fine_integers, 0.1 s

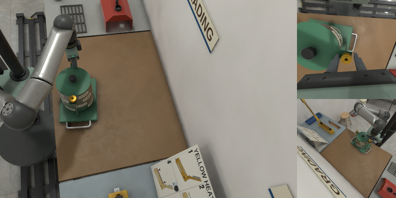R -9 417 214, 0 0 -100, -99 -15 0, 41. Base. Camera 684 480 1149, -42 22 -88, 23 96 13
-895,41725,21393,-23836,20440,40,4126,0,0,0

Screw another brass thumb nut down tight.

-874,41738,21389,-23925,20336,41,4126,-8,2,0
